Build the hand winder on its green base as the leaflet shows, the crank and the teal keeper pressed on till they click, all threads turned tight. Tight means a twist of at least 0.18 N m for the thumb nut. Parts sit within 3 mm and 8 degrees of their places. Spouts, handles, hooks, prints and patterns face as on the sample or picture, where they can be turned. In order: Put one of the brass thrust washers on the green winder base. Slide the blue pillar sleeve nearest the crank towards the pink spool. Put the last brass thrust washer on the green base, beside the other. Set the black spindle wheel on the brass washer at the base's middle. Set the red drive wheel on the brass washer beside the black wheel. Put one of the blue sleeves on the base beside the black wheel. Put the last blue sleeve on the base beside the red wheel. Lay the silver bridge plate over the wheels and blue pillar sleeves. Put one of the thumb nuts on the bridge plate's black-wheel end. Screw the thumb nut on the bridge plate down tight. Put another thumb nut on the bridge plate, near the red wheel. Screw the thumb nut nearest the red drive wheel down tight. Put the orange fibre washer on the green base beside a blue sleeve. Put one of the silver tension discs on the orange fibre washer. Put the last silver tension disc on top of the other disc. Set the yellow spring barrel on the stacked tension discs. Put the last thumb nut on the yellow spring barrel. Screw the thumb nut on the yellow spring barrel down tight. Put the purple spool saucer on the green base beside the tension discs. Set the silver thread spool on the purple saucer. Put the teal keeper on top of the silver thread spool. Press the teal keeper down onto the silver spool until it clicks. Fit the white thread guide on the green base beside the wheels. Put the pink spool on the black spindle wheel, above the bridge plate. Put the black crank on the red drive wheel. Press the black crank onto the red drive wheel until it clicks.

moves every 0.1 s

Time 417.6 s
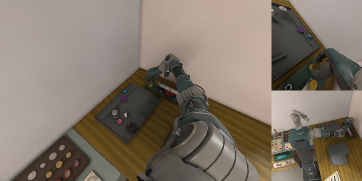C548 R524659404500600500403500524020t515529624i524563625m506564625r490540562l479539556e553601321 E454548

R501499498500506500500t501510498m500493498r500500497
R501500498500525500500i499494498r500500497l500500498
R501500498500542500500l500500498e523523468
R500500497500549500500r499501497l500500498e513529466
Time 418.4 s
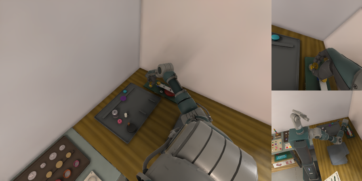C548 R524660404500600500463500593019t515529624i524563625m507564626r490541557l479540552e557617303 E454548

R500500498500553500500
R500500498500554500500t500509497m499493497r500501499l500501499
R500500498500554500500
R500500498499554500500
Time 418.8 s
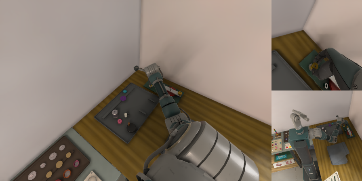C548 R524659405499600500546500589019t516529624i524563625m506563625r490542556l478542551e539624304 E454548

R500499498499554500500
R500499498499553500500
R500499498499551500500t500508498i499495498m500495498
R500499497499535499500t500503499i500498499m500498499
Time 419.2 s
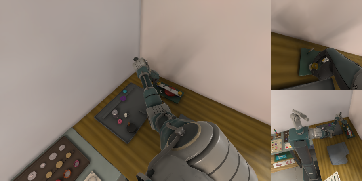C548 R524659405499600500594501533019t515528624i524562625m506563625r490542556l478542551e519618314 E454548

R500499497500515499500t500499500i500501500m500501500
R500498497i500502500m500501500
R500498498500496500500t500498500i500502500m500502500
R500498499500479500500t500498500i500502500m500503500e519511489
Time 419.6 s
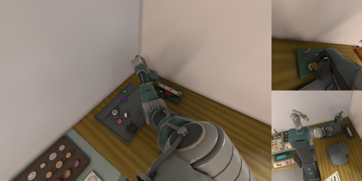C548 R524659404500600500598500520023t516527624i525565625m506564625r490542556l478542551e516615316 E454548

R501498499500459500500t500495500i500505500m500506500r500500501l500500501
R501498498501448500500t500497500i499506500m500506500r500500503l500498504
R500498499501445500500r500499504l500499503
R500498499501445500500r500498507l501498505
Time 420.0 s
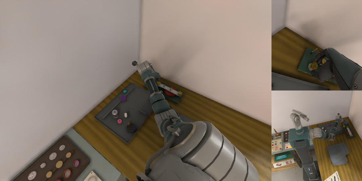C548 R524659404500600500571500570032t515523624i524570625m506570625r490542558l478541553e533624306 E454548

R499499499501446500500l500500503
R500498499501446500500r500500504l500500503e551489493
R500498499501446500500r500500502l500500502
R501498499501446500500r500500502
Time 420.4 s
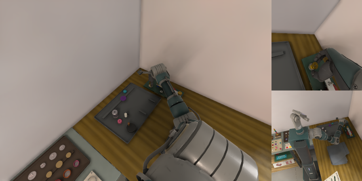C548 R524659404501600499491501600034t515523624i524572625m506572625r490541564l478540557e553620303 E454548

R500498499501447501500i500499500m500499500l501499502
R501497500501449501500t500501500e512474521
R501498500501449501500t500499500i500501500m500500501
R500498499500449501500t500503500i500496500m500496500l500500501
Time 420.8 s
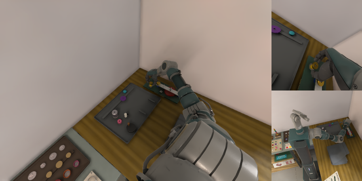C548 R524660404501600500432501574033t515523624i524571625m506571625r490540566l479539559e559610310 E454548

R500498499500450500500m500496500
R500497499501461500500t500503501m500494500
R500498498501479501500t500503501i500496500m500495500
R501499497500492500500t499503500i500496500m500495500
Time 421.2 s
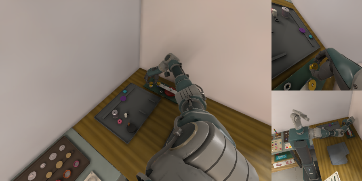C548 R524660404500600500402500519025t516526624i524567625m506565625r490540566l478539560e552600322 E454548

R501500497500498500500t499505500i500496500m500495500
Rt500505500i500496501m500499500
Rt500502500i500499500m500497499
Rt501507498i499498499m500495498r500500499l500500498
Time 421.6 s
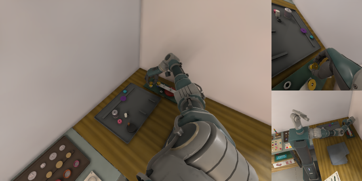C548 R524660404500600500401500517021t515528625i524564626m506565626r490540566l478539560e551600323 E454548

R500500498500510499500t501512497i499495498m500492497r500500497l501500497
R500500498500527500500t501512496i499494498
R500499497500541500500t501513496i499493498m500492497r500500497l501501497
R500499497500547501500r500500497e521526466
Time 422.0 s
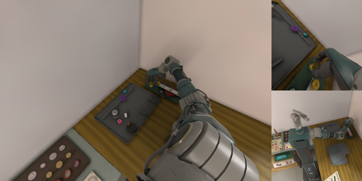C548 R524660404501600500412501548019t515530624i524564625m507564626r490540563l479539557e558606315 E454548

R500499498500548501500t502512497m499491497l500500498
R500499498500548501500r500500497l500500498
R500499498500549500500e491521482
R500499499500551500500r500500497l500501498
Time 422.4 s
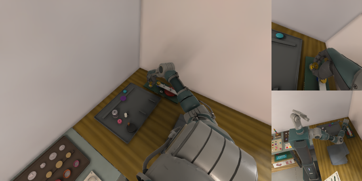C548 R524660404500600499463501593019t515530624i524564625m506564626r490540560l479540554e560615304 E454548

R500499499500552500500
R500499499500553500500
R500499499500554500500r499501498l500501498
R500499499500554500500
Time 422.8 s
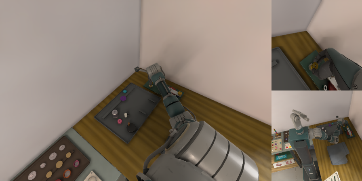C548 R524660405499600500537501593019t515530624i524564625m506563626r490540557l479541552e544623304 E454548

R500499498500553500500
R500499498500553499500t501511497i499494498m500493497r500502499
R501499498499552499500t501510498i499495499m500494498r500501500
R500498498500537500500t501504499i500498499m500498499
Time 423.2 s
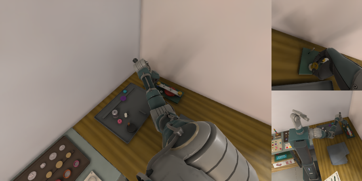C548 R524659405500600500591500542019t514529624i524563625m506563626r490542556l478542551e524619313 E454548

R500498498500517500500t501500500i500501500m500501500r500499500
Rt501499500i500502500r500499500
R501498498500498500500t501498500i499502500m500501500
R501498499500481500500t501498500i499502500m500502500
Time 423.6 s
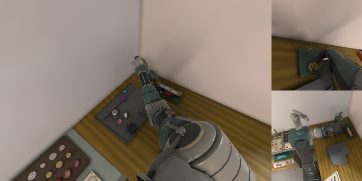C548 R524659404500600500596500528022t514528624i524566625m506565626r490541556l478542551e520617315 E454548

R501498499500462499500t501495500i500504500m500505500r500500501l500500501
R501498498501451499500i500505500m500506500r500499504l500499501e545518475
R500498498501448500500r500499503l501498505
R499499499501447500500m500502499r500499506l500499503
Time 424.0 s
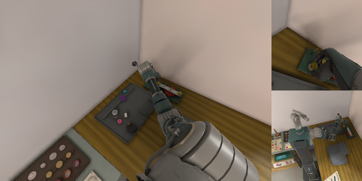C548 R524659404500600500561500579033t515523624i524571625m506571626r490540559l478540553e536623306 E454548

R499499499501447500500l500499503
R500498499501448500500l501498503
R500498499501448500500r500500502
R500498499500448500500r500500502l501499503
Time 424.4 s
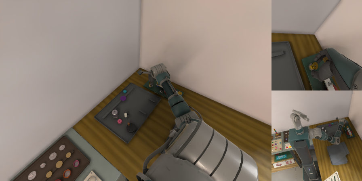C548 R524659404501600500491500600034t515523624i524571625m506571625r490540563l479538557e554619303 E454548

R501498499500450501500t500501500i500499500r500501503l500501503
R501498499501451501500t500503500r500501502l500501502
R501498499501451501500t500499500i500500501
R501497499501451501500t500499500i500501500
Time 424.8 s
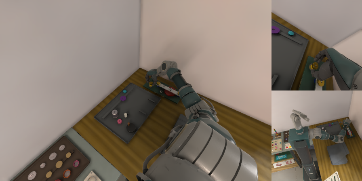C548 R524660404501600500434501575032t515524624i524571625m506571625r490541566l479539559e561609310 E454548

R500498499500452501500
R500498499500460500500t500502499i500498499
R500497498501477500500t500507499i500495500m500498500r500500499l500500499
R500498497501491500500t500501500i500500501m500501500r500499500l500501500
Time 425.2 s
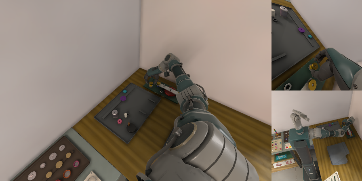C548 R524659404500600500403500523032t515524624i524571625m506571625r490541566l479539560e553600321 E454548

Rt500504500i500499500m500498500r500500499l500500499
Rt500498501i500501500r500500501l500500501
R500499498
hold
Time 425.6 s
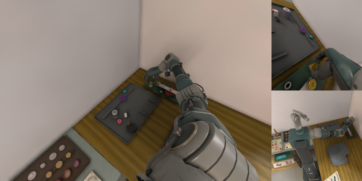C548 R524659404500600500402500519029t515525625i524569626m506569625r490540567l479539560e552600322 E454548

hold
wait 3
R499500498500499500500i500499500
R499501498500498500500t500504500i500497500m500498501
R499501498500497500500t500506500i500494500m500496501
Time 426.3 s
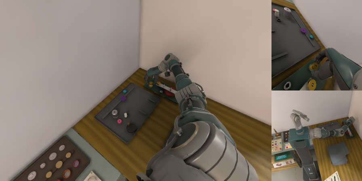C548 R524660404500600500402500517027t515526625i524568626m506568625r490540567l479539560e552600323 E454548

Rt500506500m500495500
Rt500501500i500494500m500494500
R500499497500501500500m500494500
R500499498500503500500t500506498i500497499m500498499r500500499
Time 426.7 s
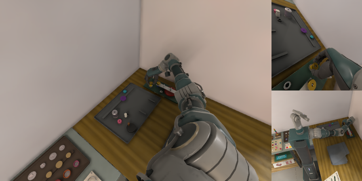C548 R524660404500600500401500517021t515527625i524563626m506563626r490540567l479539560e551599323 E454548

R500499498500506500500t501517496i499494498m500495497r500500497l500500498
R500499498500521500500t502525492i498491497m500492496l501500497
R500499498500537500500t503527491i498489496m500490495r500500497e524523470
R500499498501546501500i498488496m499489495r500500497l501501497
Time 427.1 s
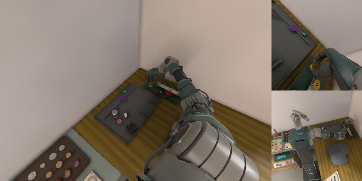C548 R524660404501600500414501552018t511530624i524562625m507565625r490540563l479539557e557605316 E454548

R500499499501548501500t507525492m499487495r500500497
R500499500500548501500t509525491r500500497l500500498e507517477
R500499500500548501500r500500497l500500498
R500498500500544501500
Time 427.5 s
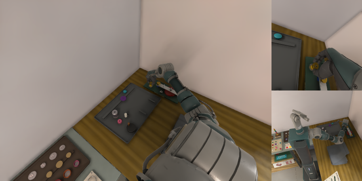C548 R524660404500600500466500594018t511530624i525562625m506565626r490540560l479540554e562613305 E454548

R500498499500537500500t510525491r500501497l500501498
R500499499500533500500
R500499499500532500500
R500499499500532500500t509525491m500487494r499501498l500501498
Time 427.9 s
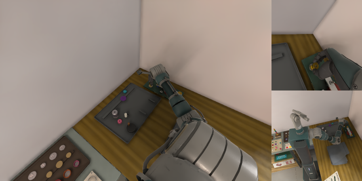C548 R523660404499600500512500599017t511531624i525561625m506565626r490541558l479541553e554619303 E454548

R500499499499532500500
R501499499499532500500t512525491i497489496m499486494
R501499499500532500500
R501499498500523499500t514525491r500502500
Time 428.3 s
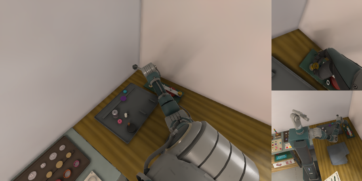C548 R523660405499600500550500587017t510531624i525561625m506565626r490542556l478541551e542622305 E454548

hold
R501499498500503500500
Rt516525491m500485493
hold
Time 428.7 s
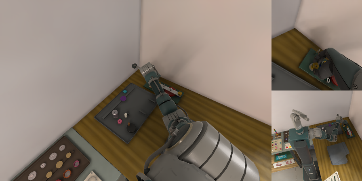C548 R523660404500600501557500582017t510531624i525562625m506565626r490543556l478541551e540623306 E454548

R500499499500507500500
R500499499500516500500t516525491i496487496
R500498498500516500500
Rt505522491i497489496m499484493
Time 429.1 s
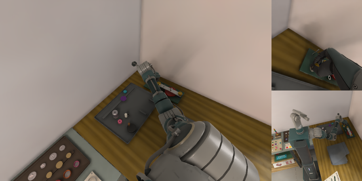C548 R523660405500600501569499573005t528541621i523558625m506565625r490543556l478541551e536622307 E454548

R502499494499503500500t491514495i499492497m499487495
R501498494t490506498i499493497
hold
Rt490506498i499492497m500489496
